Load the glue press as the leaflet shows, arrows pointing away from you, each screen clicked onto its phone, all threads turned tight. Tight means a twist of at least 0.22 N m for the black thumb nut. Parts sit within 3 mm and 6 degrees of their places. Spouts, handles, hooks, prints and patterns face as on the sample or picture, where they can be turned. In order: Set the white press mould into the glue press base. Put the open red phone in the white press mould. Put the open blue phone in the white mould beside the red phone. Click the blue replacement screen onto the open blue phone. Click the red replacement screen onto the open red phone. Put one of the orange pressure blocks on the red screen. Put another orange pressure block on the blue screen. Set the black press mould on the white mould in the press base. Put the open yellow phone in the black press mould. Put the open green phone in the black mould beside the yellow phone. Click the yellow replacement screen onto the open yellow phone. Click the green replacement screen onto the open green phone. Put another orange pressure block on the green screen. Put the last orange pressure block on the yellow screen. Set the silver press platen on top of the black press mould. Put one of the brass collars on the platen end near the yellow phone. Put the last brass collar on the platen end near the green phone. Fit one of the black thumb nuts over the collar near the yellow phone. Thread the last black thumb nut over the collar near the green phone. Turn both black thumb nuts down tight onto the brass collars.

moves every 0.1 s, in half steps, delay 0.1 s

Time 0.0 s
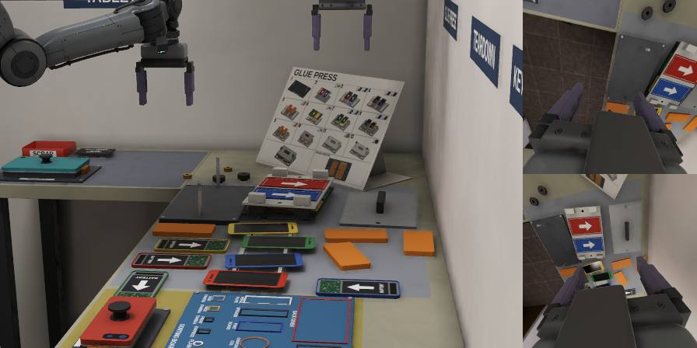C515 R543555709500600500599500487094e549451643 L448586726500600500599500487094e381552673

hold
R500494500 L500496500
R500482500e500482500 L500482500e500482500
R500468500e501466502 L500466500e500464500
R501454502e500456500 L501454502e500456500
R500448500e499454498 L500448500e499458503
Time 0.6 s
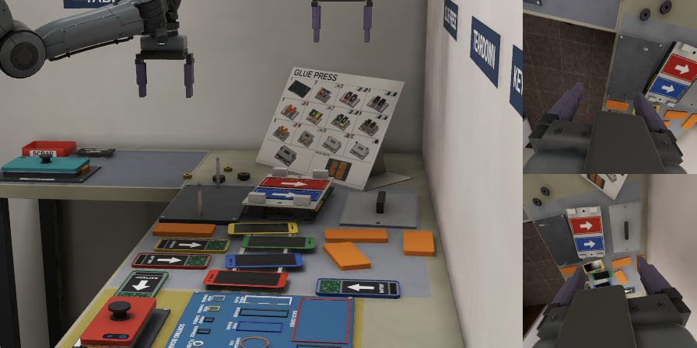C515 R543548709500600500599500487094e549445643 L448579726500600500599500487094e381546673

R500454500e499456498 L500452500e499458503
R500460500e500460500 L500460500e500460500
R500460500e500460500 L500462500e500460500
R500460500e500460500 L500460500e500460500
R500464500e501462502 L500464500e499460498
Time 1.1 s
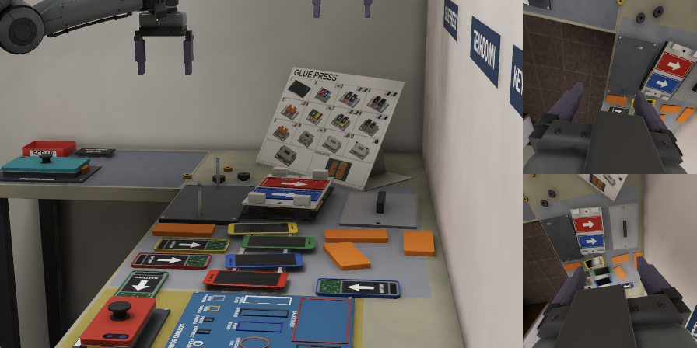C515 R543534709500600500599500487094e549433643 L448565726500600500599500487094e381534673

R500476500e501468504 L500476500e501464494
hold
hold
L499502498
hold
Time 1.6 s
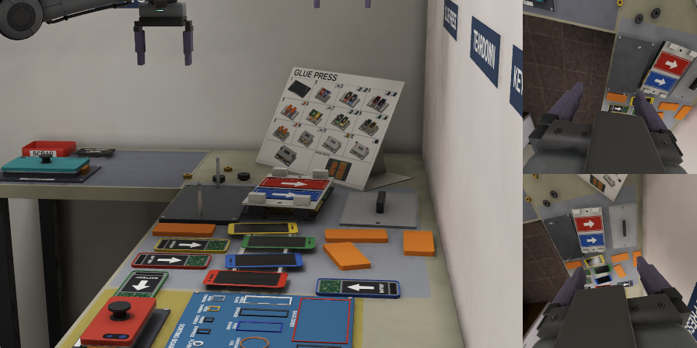C515 R543533709500600500599500487094e549429643 L448564726500600500599500486094e381530673

hold
R498506489 L490504492
R496514476500500500482 L477512484500500500460
R494530456 L460526469500500500460
R492542438 L445534457500502500460
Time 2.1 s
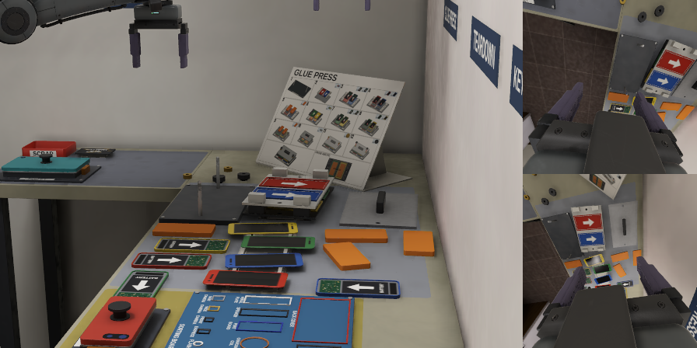C515 R542536704500600500599500487094e552432639 L443566723500600500599500487094e376534670

R489550423 L431542447
R489552418 L427544445500502500500
R488550424 L431542447498504501460
R489546430e517564436 L437538453498504501471
R487544437e509540448 L442536457
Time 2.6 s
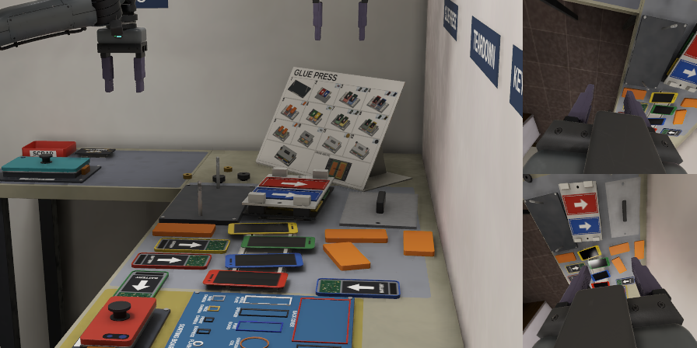C515 R539550683500600500599500487076e558447621 L424578709500600500599500484054e356542657

R483544439e499492474 L442536457500502500500
R486542440e495464489 L443534458500504500500
R485546431 L438538454501504502500
R478552423 L430544446501504502500
R471556421 L425546442500504500500
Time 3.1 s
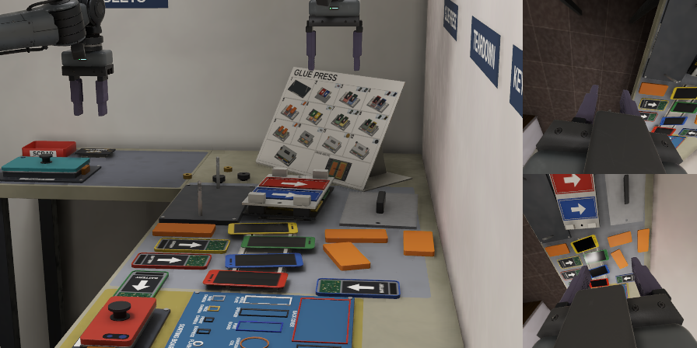C515 R533564663500600500599500486076e558443616 L404590694500600500598500480042e339544641

R468558420 L425546442500504500500
R465556422 L426546443498504501500
R460556426 L425546445498504501500
R456556431 L425546445500504500500
R450556432 L426546443
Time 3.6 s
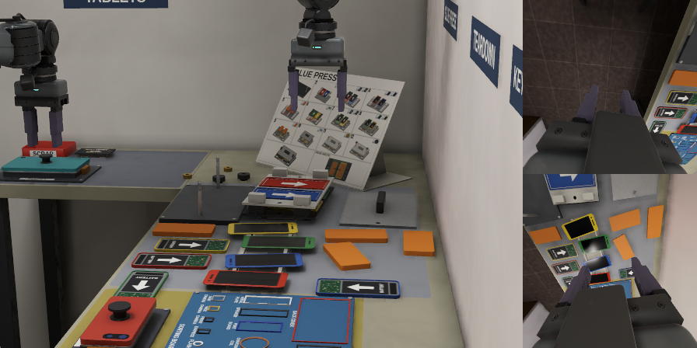C515 R523579644500600500599500486076e559449615 L385601680500600500597499477042e329539614

R447554435 L431544447501502502500
R442554438 L437540453
R435552445 L451530463
R431550450 L469518475
R425548459 L484508491
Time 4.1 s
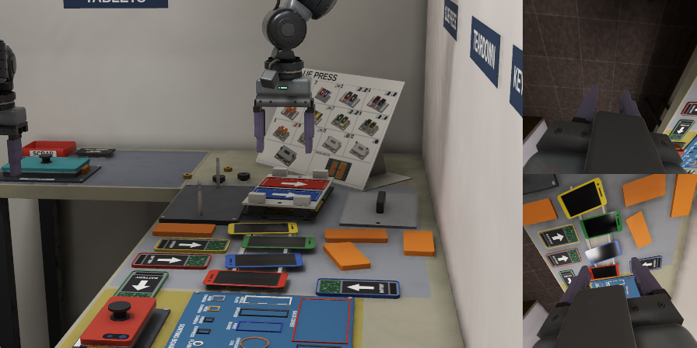C515 R506594628500600500599500487076e558469608 L370611669500600500597500476042e339531590

R419546465
R413544471
R410540476e458596448 L500500500
R406536486 Le509502499
R407532490
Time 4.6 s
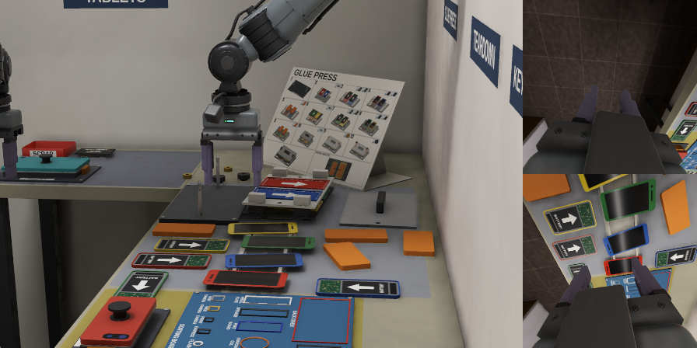C515 R479607620500600500599500487076e548496595 L370611668500600500597500476042e340531589

R413526500
R423522503
R440514504
R459508503
R478504503
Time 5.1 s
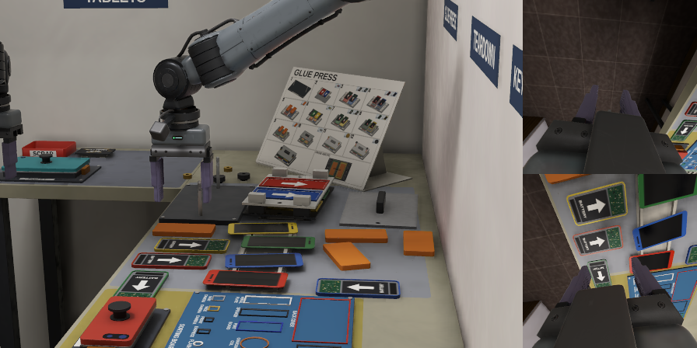C515 R462611621500600500599500486076e536512591 L370611668500600500597500476042e341531589

hold
hold
hold
hold
B500500499
B502501495
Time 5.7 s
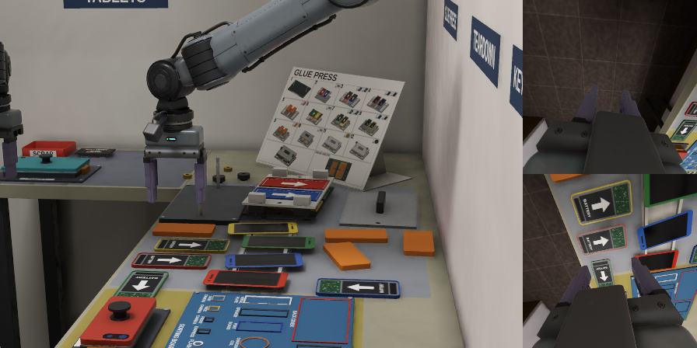C515 R462611621500600500599500486076e535513591 L370611668500600500597500476042e341531589

B505502489
B509504482
B512505475
B514506468
B517507462
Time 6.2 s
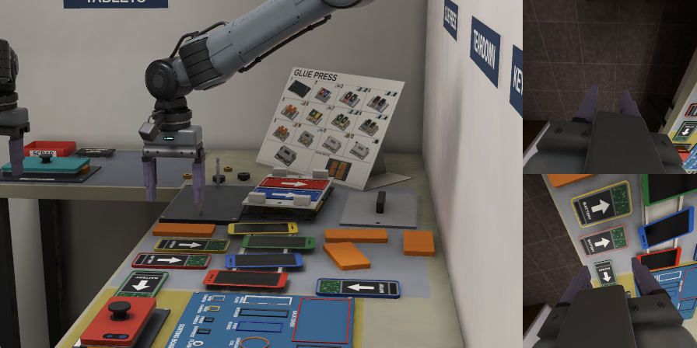C515 R460611623500600500598500479076e532513587 L373611677500600500595500468042e337531600

B520508457
B522509451
B524509445
B527510441
B529511437
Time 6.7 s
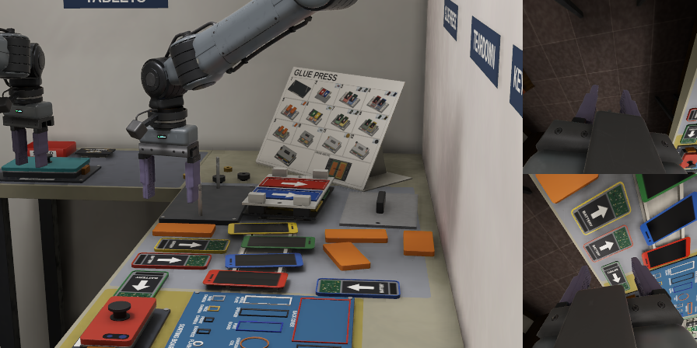C515 R458611626500600500592500460076e521513578 L383611697500600500587500450042e333531629

B531512432
B533512428
B534512425
B535513423
B536513421
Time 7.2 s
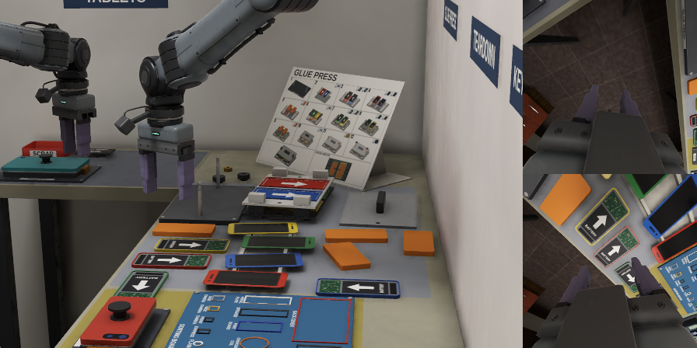C515 R456611633500600500575500433076e503513568 L406611724500600500567500426042e337531670

B537513420
B537514418
B538514418
B538513418
B537513419
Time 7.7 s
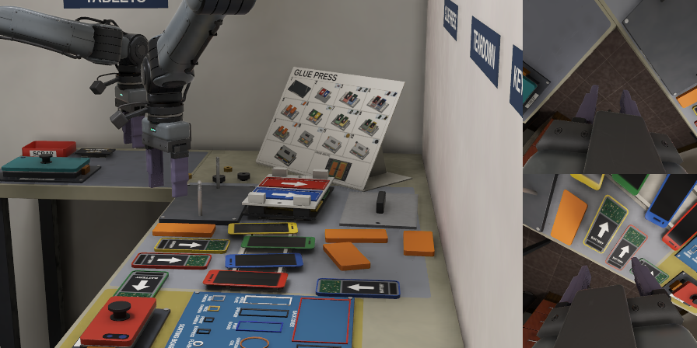C515 R456611640500600500553500415076e481513564 L434611741500600500543501410042e355531713

B536513419
B536513421
B535513424
B534513427
B532512430
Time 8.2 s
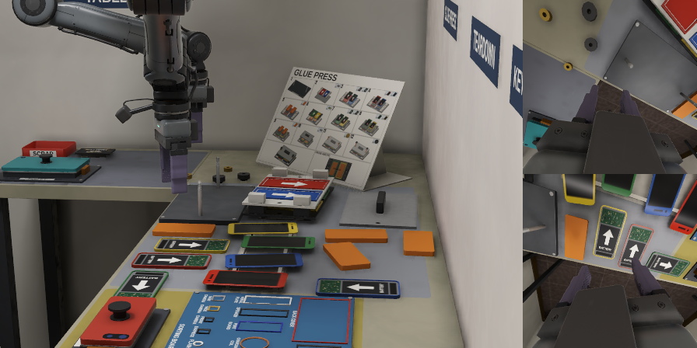C515 R459611646500600500525500403076e459513567 L467611749500600500514500401042e383531746

B530511433
B528510438
B526510443
B524510448
B521509453
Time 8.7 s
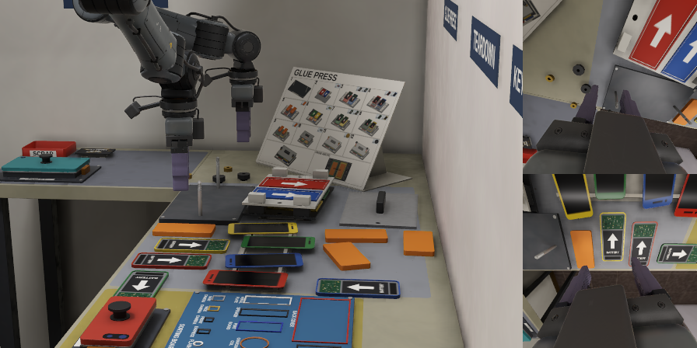C515 R462611651500600500502500400076e444513573 L494611749500600500491500400042e412531766

B518507459
B516506465
B513505471
B510504477
B507503484
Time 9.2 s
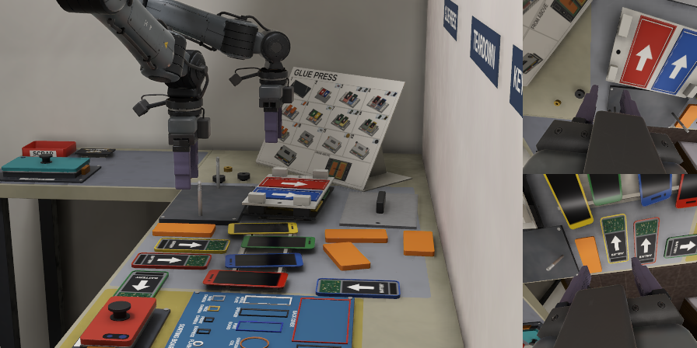C515 R464611653500600500488500401076e436513578 L509611746500600500477500403042e429531773

B504502491
hold
hold
hold
hold
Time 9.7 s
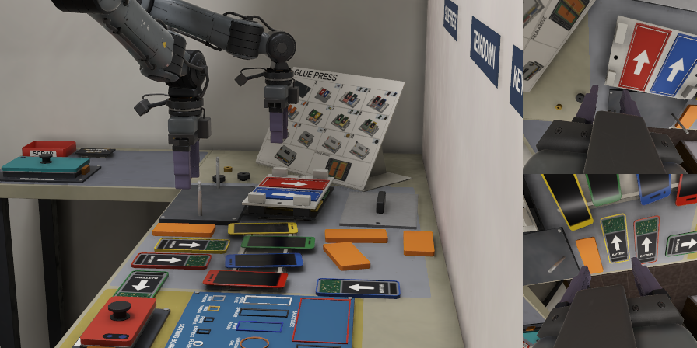C515 R464611653500600500487500401076e435513579 L510611745500600500477500403042e431531774

R498506489 L501508497
R493514476 L500520493
R489526452 L500538493500502500500
R484538433500498500500 L501548497
R480548420 L499540498
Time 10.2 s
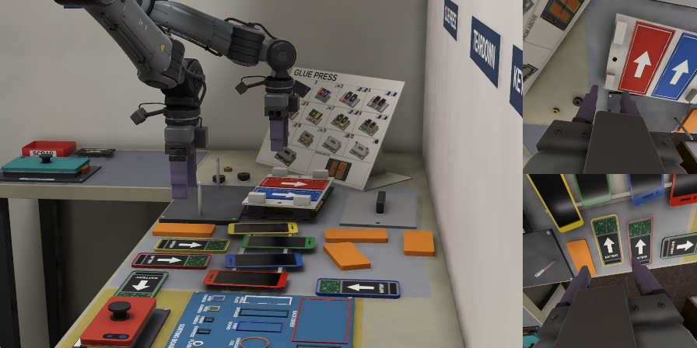C515 R461618641500600500488500401076e435509575 L511620744500600500476500403042e431532766

R482552418500498500500 L500526500
R485556431 L501512502
R488556446
R492544469
R498528489
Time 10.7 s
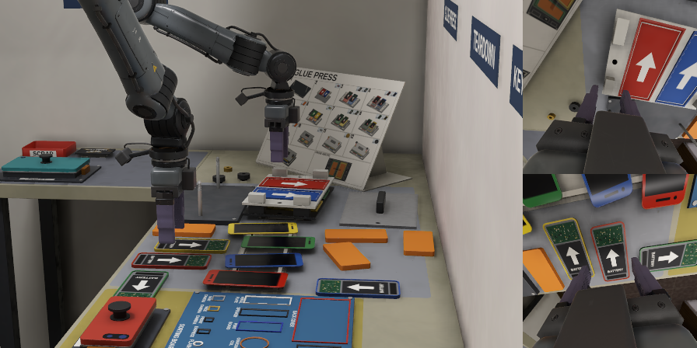C515 R458631626500600500489500401076e435506574 L511622744500600500476500403042e431532764

R500514500
hold
hold
L500510500
L501520502
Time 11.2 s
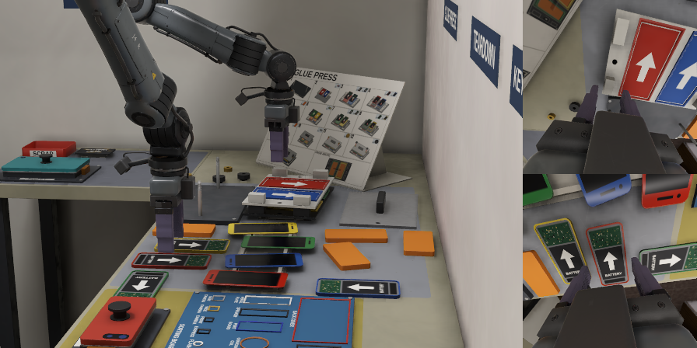C515 R458633627500600500489500401076e435507574 L511623744500600500476500403042e431532763

L501532502
L501540502
L500532500498502501500
L500520500
L500510500500500500500
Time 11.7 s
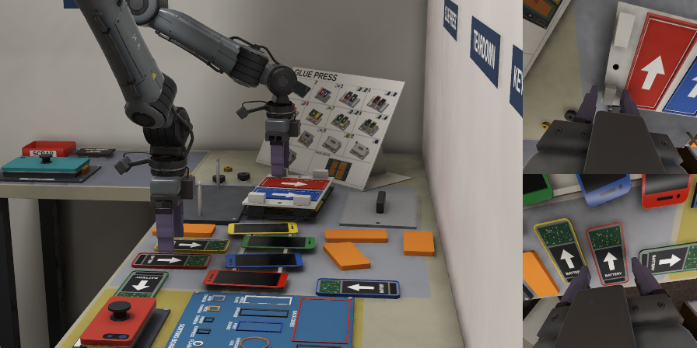C515 R458633627500600500489500401076e435507574 L511631745500600500475500403042e433533758

hold
L500502500500500500460
L500500500500500500460
L500500500500500500460
L500502500500500500460
hold
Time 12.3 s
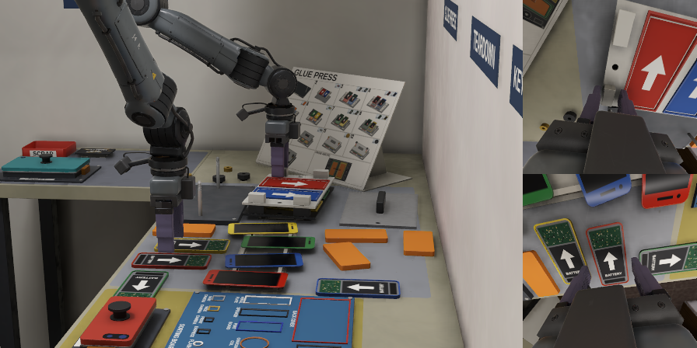C515 R458633626500600500489500401076e435507574 L511631745500600499475499403021e434533758

hold
hold
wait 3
L500492500
L498482501
L493464500
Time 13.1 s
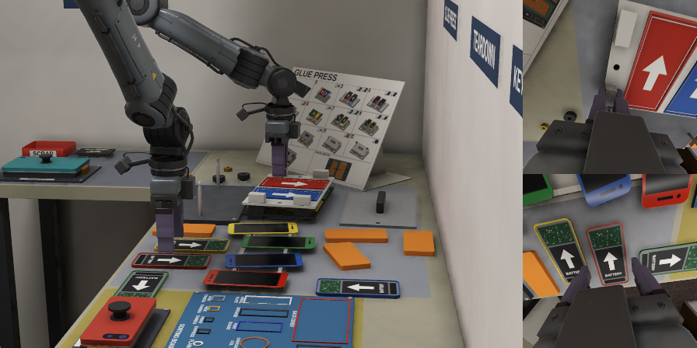C515 R458633626500600500489500401076e435508574 L511630745500600500475500403018e433533760

L480450499
L454446499497498499500e450466514
L431448498497494499500e436452512
L416458496497494499500e430442506
L411468497497494499500
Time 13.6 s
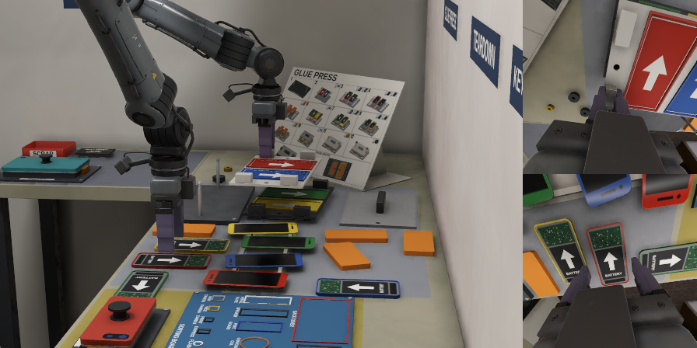C515 R458633626500600500489500401076e435508574 L499618745500600500478500402017e420523766

L408476496497492499500
L408480496497492499500
L408484496497494499500
L410490498497494499500e452424501
L425502495497496499500e475452545
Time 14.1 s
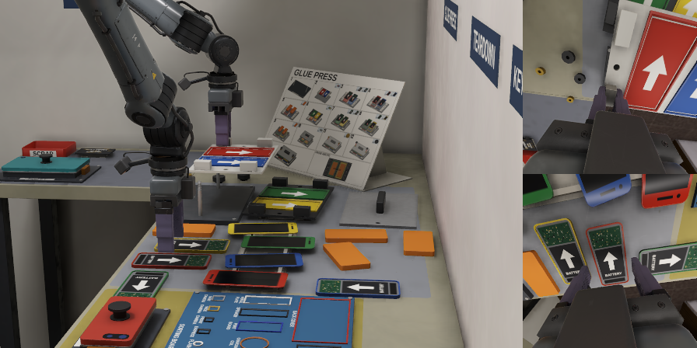C515 R458633626500600500489500401076e435507574 L473612745500600500485500401017e403503765

L445512496496498501500e498482580
L469516501e507498560
L487514499e506502523
L498508494497500499500
hold
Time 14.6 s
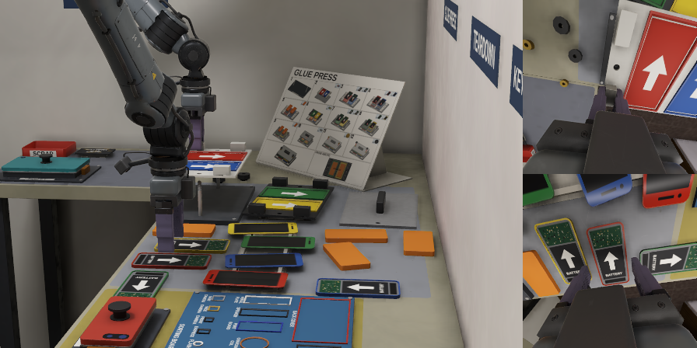C515 R458633626500600500489500401076e435507574 L462616745500600499486499401017e403502776

hold
hold
hold
L501500502496500498500
L501504502
L500506500
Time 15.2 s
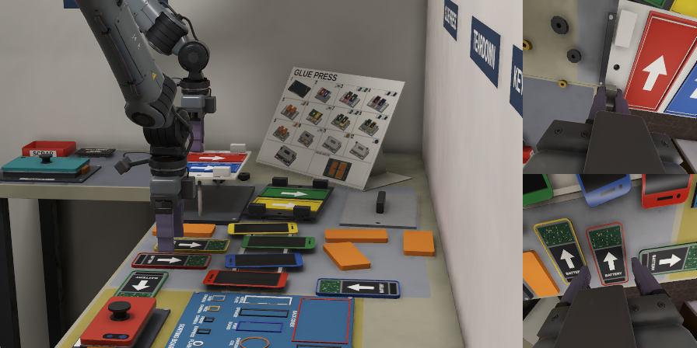C515 R458633626500600500489500401076e435507574 L463616745500600499487499401017e403502776

L502506499
L502506499
L500508500
L499506498
L501506497
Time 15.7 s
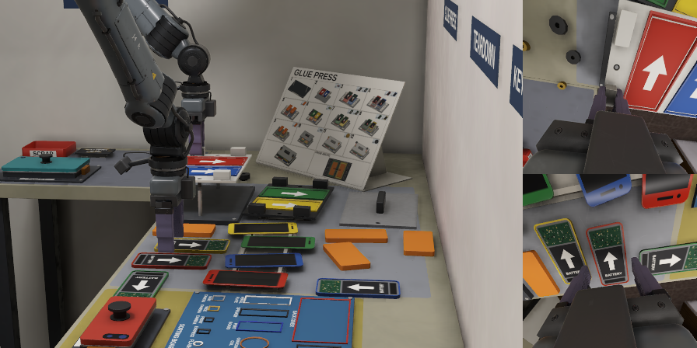C515 R458633626500600500489500401076e435507574 L462619745500600499486499401017e404503776

hold
L500500500
hold
hold
hold
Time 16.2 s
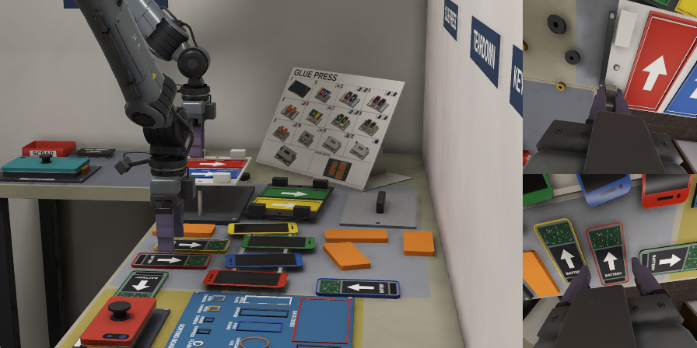C515 R458633626500600500489500401076e435507574 L462620745500600499486499401017e404503776

hold
hold
L501498497
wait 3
L501510497
L501524497
L502536499
L502546499
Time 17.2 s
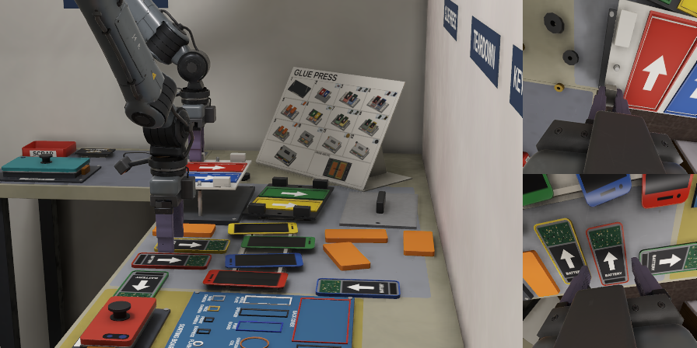C515 R458633626500600500489500401076e435507574 L463625745500600499486499401017e406506775

L501550497
L501548497
L500534500
L500520500
L499508498
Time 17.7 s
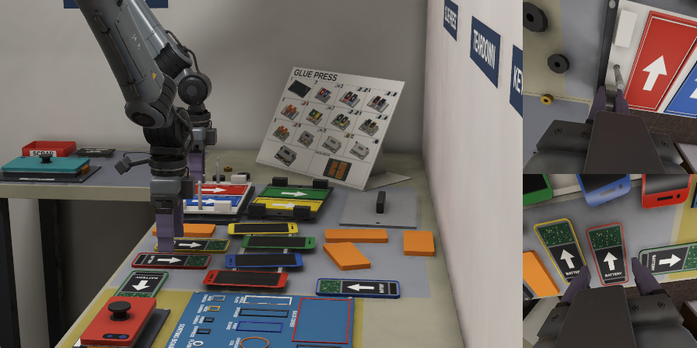C515 R458633626500600500489500401076e435507574 L463636745500600499486499401017e410513772

hold
hold
hold
L502500499500500500514
hold
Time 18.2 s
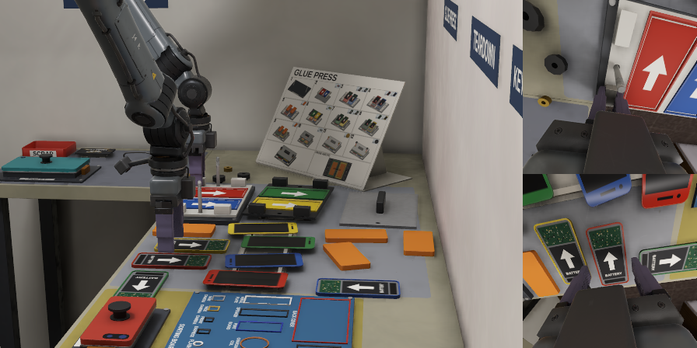C515 R458633627500600500489500401076e435507574 L462637745500600500486500401018e411513772

hold
hold
hold
hold
hold
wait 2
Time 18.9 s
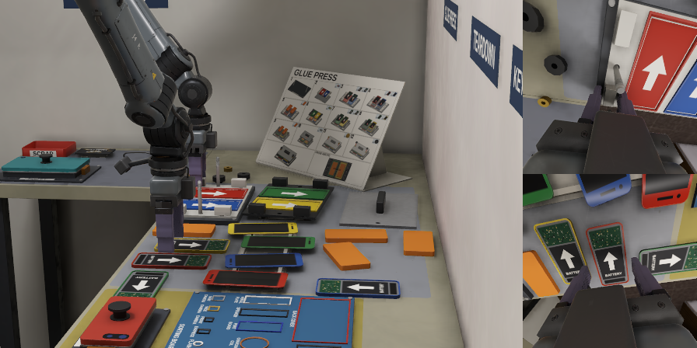C515 R458633626500600500489500401076e435507574 L463637745500600499486499401032e411513772

hold
L498502501
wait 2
R500508500 L499488503
R502518499 L499472503503500501500
R500528500 L504442502
R502534499 L512418504
R500528500 L532414515
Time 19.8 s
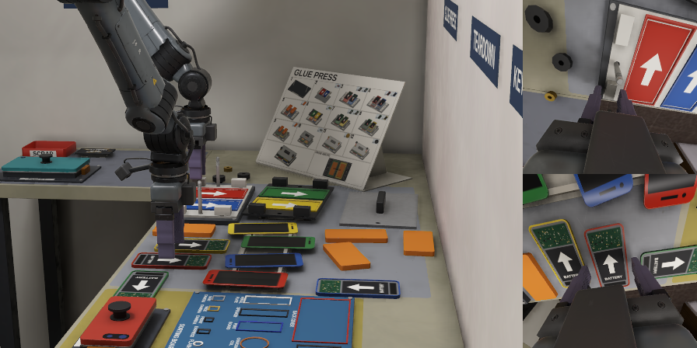C515 R458638626500600500489500401076e435511577 L463627745500600500486500401031e407507775

R501518502502498499480 L557422524500500500511
R502508499 L579442532
R500502500500500500500 L592462537
L599474540
L600478542
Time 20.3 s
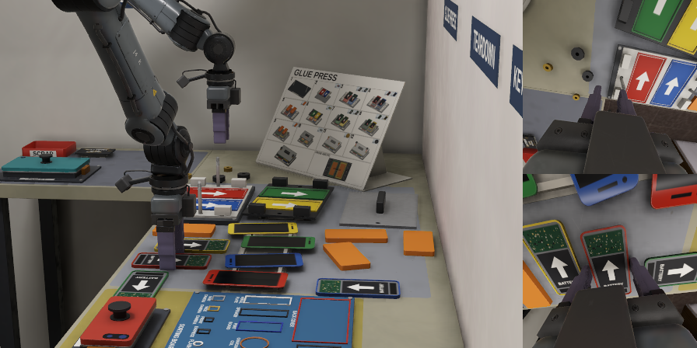C515 R458641626500600500489500401067e435513579 L482611753500600500486500401037e410511776

L597480541
L597482541
L594490541
L587498536
L560508525
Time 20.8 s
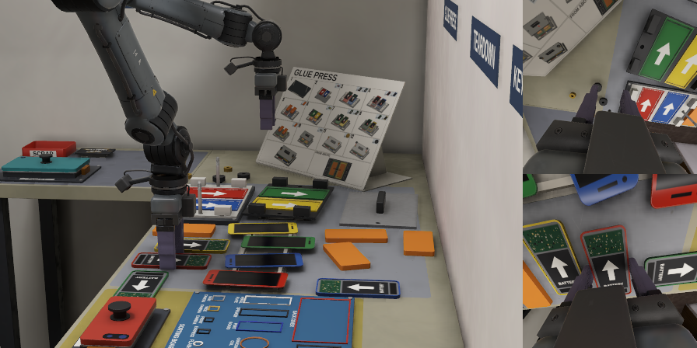C515 R458641626500600500489500401067e435513579 L509607764500600499486499401042e424527757

R500500500 L532516515
L509514506
L503504501
hold
L500500500
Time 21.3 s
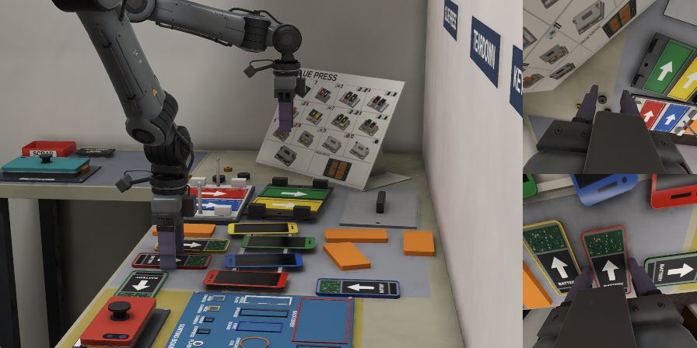C515 R458641626500600500489500401067e435513579 L516609767500600500486500401042e429530757

R500498500
R500484500
R501468504e507480481
R501446519
R506428542
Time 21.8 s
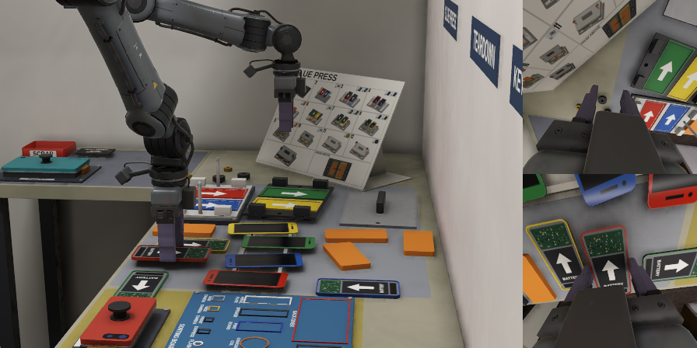C515 R458632629500600500489500401067e436509575 L516609767500600500486500401042e429530757

R508432567
R512446586
R513460599
R514470604500502500500
R515476605e508560552
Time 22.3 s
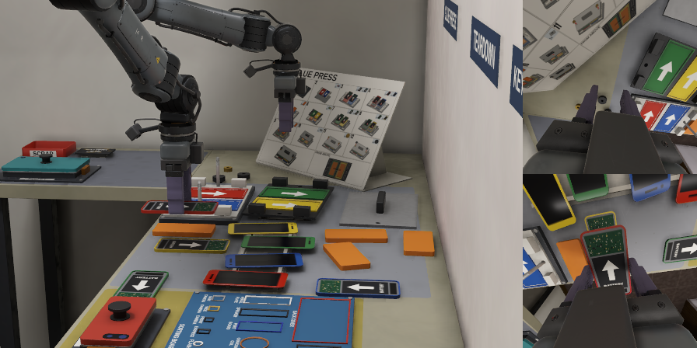C515 R462620652500600500489500401067e433515581 L515609767500600500486500401042e429530757

R513480607e526564557
R515486605e539566563
R513490607e550564568
R514492608e556562573
R516492607500502500500e553556580
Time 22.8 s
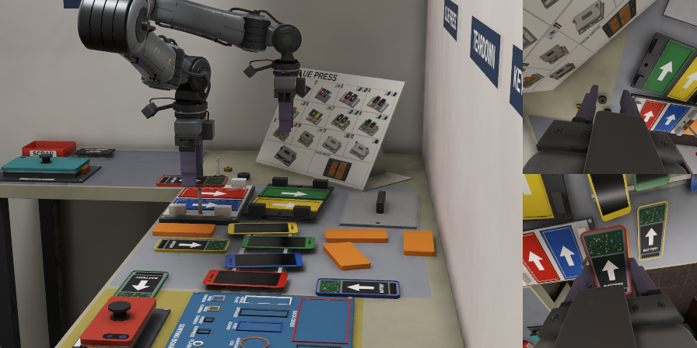C515 R466616684500600500488500401067e445533599 L516609767500600500486500401042e429530757

R515496605e543548587
R513500607e532540592
R513508607
R513514607
R512528600
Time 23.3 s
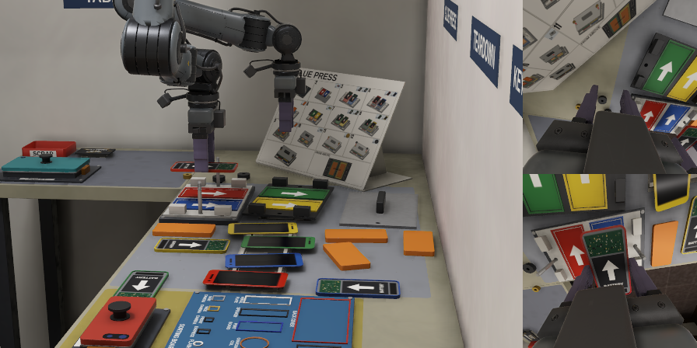C515 R470619714500600500487500401067e454544626 L516609767500600500486500401042e429530757

R511542592
R509554568
R506560542
R501548516
R499530503
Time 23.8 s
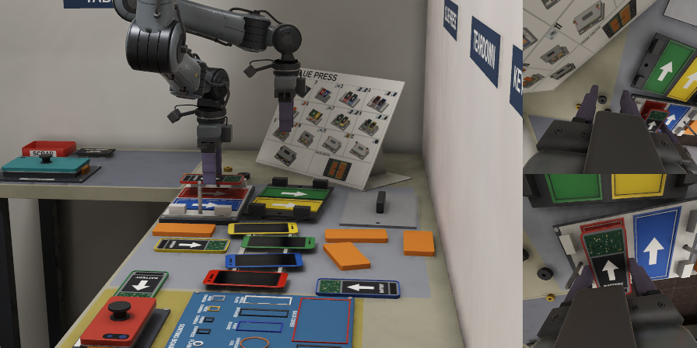C515 R472632727500600500487500401067e452544646 L515609767500600500486500401042e429530757

R499514498
R500502500500502500500
hold
hold
R502508499
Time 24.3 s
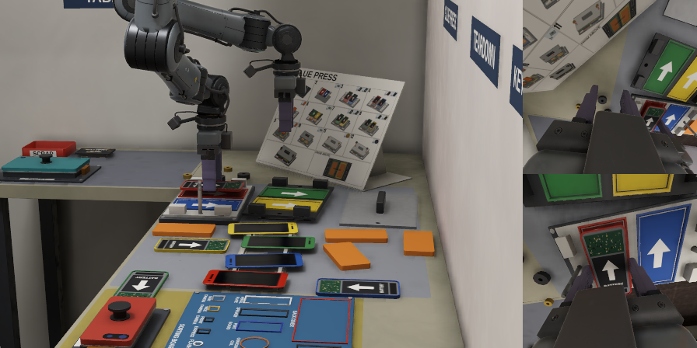C515 R472633727500600500487500401067e451544647 L515609767500600500486500401042e429530757

R504514499
R504514499
R503512501500500500510
R500508500500500500508
hold
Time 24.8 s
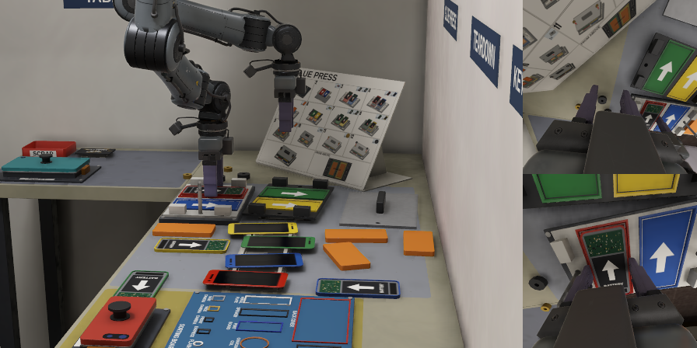C515 R473637727500600500487500401074e451544649 L516609767500600500486500401042e429530757

hold
hold
hold
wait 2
R504488492
R509478482
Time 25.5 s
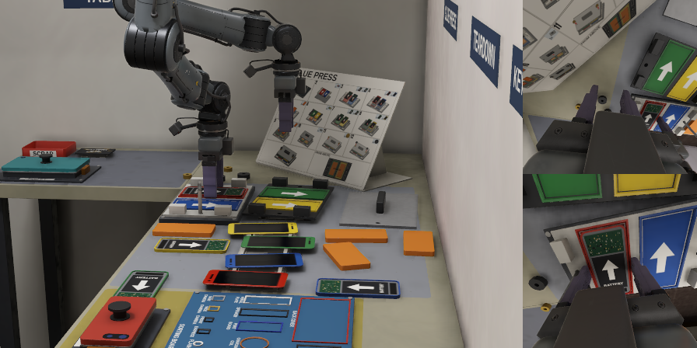C515 R473636727500600500487500401075e451544648 L515609767500600500486500401042e429530757

R522476454
R536476431
R543480413
R544486408
R545490405
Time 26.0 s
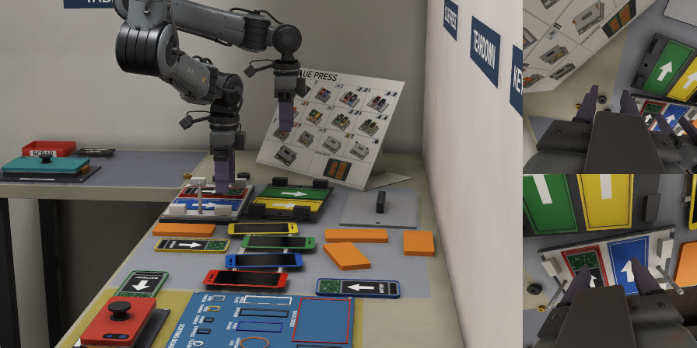C515 R484629705500600500487500401075e448544630 L515609767500600500486500401042e429530757

R546494407500500500503
R548496406e470484451
R546496407e467484462
R546498407e463484474
R546500407
